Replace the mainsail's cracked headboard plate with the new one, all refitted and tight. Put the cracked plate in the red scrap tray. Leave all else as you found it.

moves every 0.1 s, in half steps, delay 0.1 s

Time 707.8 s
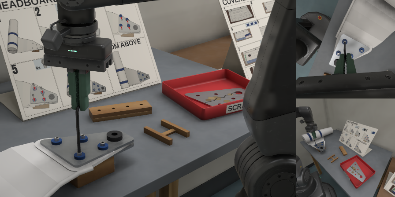C524 R468596450498600500403498526005e558515440

R498500502500480500500
R496500501500458500500
R496498501500468500500
R498492502
R500480502
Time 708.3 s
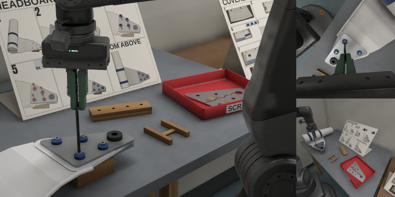C524 R467596450499600500400499506004e557515440

R500470502500494500500
R497470504500468500500
R493476509500438500500
R490482511500416500500
R488490510500404500500
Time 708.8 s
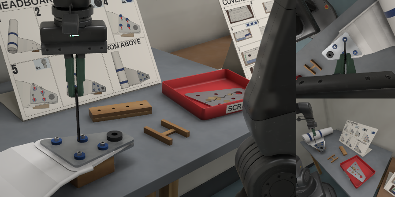C524 R466589451498600500403498474004e557515440

R489494508500398500500
R489496505500396500500
R493496503500396500500
R495498503500396500500
R498500502500396500500
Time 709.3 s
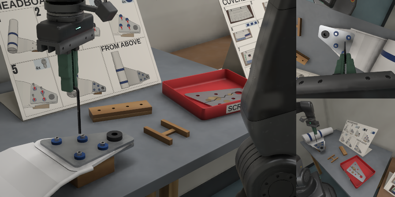C524 R463588453500600498466498406004e554515440

R500500500500396500500
R504500501500398500500
R508500503502398500500
R512500504502396500500
R513500506500396500500
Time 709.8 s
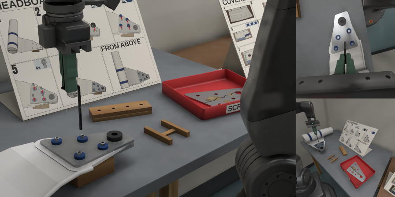C524 R463588453501600499558499419004e553515440

R515500508500396500500
R515500510500396500500
R516500512500396500500
R516500514500398500500
R516500516500402500500
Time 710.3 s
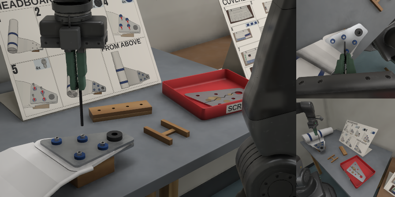C524 R467588455501600500600499503004e556515440

R514500518500410500500
R510500518500428500500
R508500513502450500500
R505500507502474500500
hold
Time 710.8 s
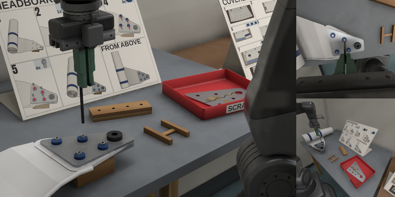C524 R470589459501600502577498564004e558515440

hold
R498512500498506502500
R496524497498510502500
R498528498500510500500
R498526500500508500500
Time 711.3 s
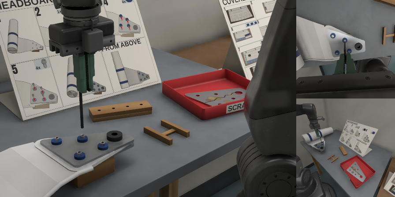C524 R469592459501600501579499561004e558515440

R500520500
R500514500
R502506500
hold
hold
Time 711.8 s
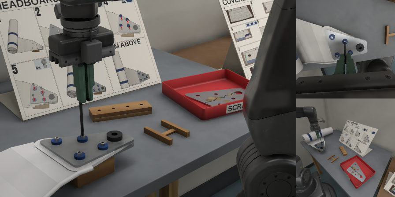C524 R469596459501600501581499559004e556515440

hold
R498500500500516500500
R496500497500538500500
R492500497500566500500
R488498496500588500500
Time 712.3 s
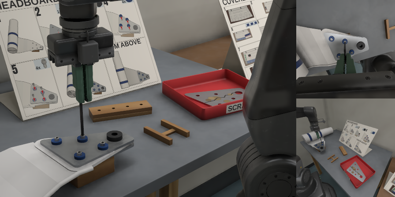C524 R468596459501600501591499542004e556515440

R486498498500600500500
R486498500500602502500
R487498504500604502500
R487498506500604500500
R489498508500602500500
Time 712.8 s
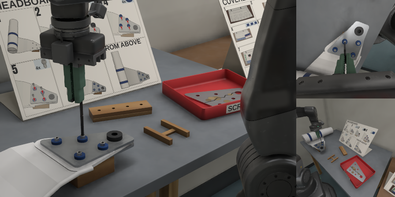C524 R464596459501600500587499451004e552515440

R490498511500602502500
R494498513500604502500
R496498516500604502500
R498498516500602500500
R502498514500602500500
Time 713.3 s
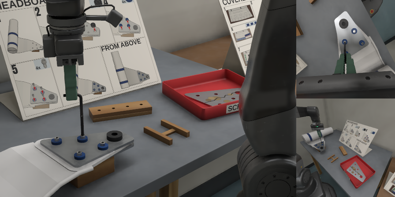C524 R462596462500600499509499400004e549516440

R504498515500604500500
R508498515500604502500
R510498514500604500500
R513498510500602500500
R513498508500596500500
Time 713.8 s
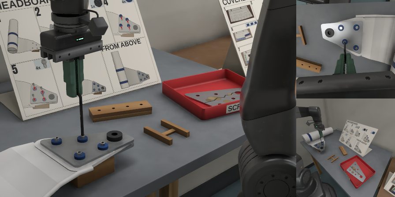C524 R463596466499600499423499436004e550516440

R514498504500590500500
R512498502500580500500
R510498501498572500500
R510498499498564500500
R508498499500556500500
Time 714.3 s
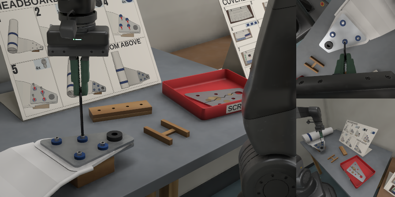C524 R466596467499600500400499504004e552515440

R507498497500546500500
R506498499500536500500
R504498499498522500500
hold
R502498498500506500500
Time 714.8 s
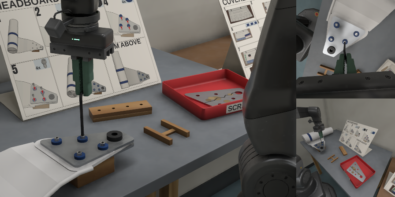C524 R468596467499600500405499532005e554515440

hold
hold
R498500502498476500500
R494498501498450500500
R494496501500462500500
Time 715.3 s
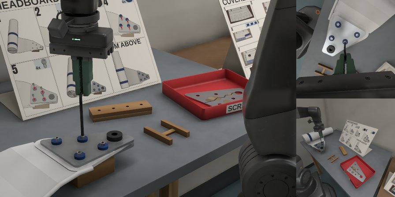C524 R467596467499600500402499520004e554515440

R498494500
R502480500
R507466505500502502500
R533466521499508506500
R563476539501514510500
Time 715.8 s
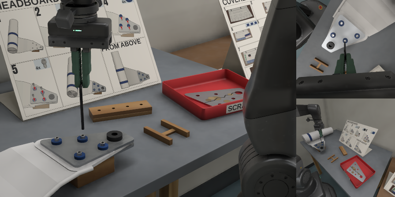C524 R468591467498600500400498510004e554515440

R589490555502520512500
R600504565504524515500
R603510567506524515500
R604512565508524515500
R602512565508524515500
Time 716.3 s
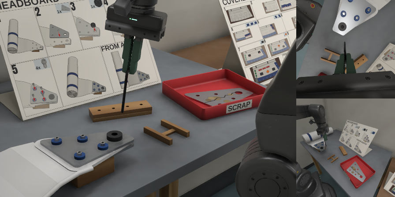C524 R492591483485599504406484529004e575517432

R598512563506524513500
R565510542505516507500
R526504518
hold
hold
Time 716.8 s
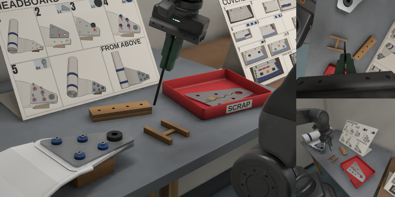C524 R509593494477597510412475540004e581520419

R498500500
hold
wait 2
R483500518500504502500
R468500540502506502500
R472502571502510502500
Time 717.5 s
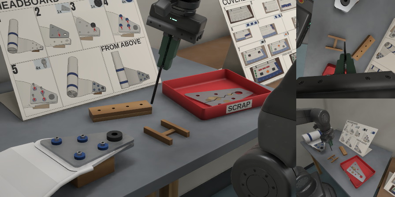C524 R506593497477597511413475542004e580520420

R491500594501512504500
R522500602503514507500
R550500602505512505500
R566500600505512505500
R569500599505512505500
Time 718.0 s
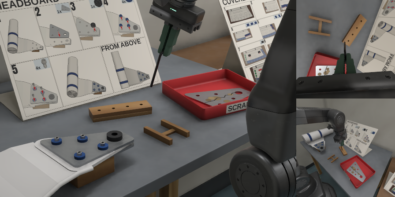C524 R510593522474595515419470550004e564516430

R571500597506510503500
R569500597506510503500
R565502598505512505500
R558504603505512505500
R543508607505512505500
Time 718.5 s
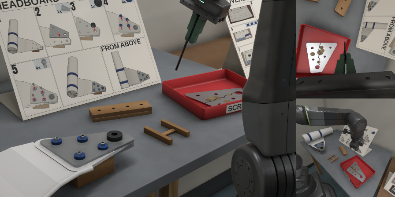C524 R528593549471593521426464557004e555515445

R528512611507512505500
R506516612507512507500
R484520609507512507500
R459524603509510507500
R440526594509510507500
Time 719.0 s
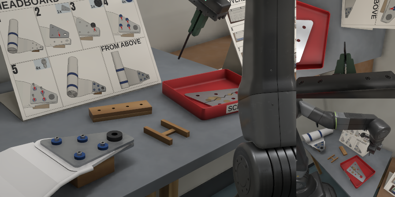C524 R530598579469590529435457563004e550520470

R427526586509510507500
R424528582509508507500
R429534573509508507500
R441542560507506505500
R465542535506504503500
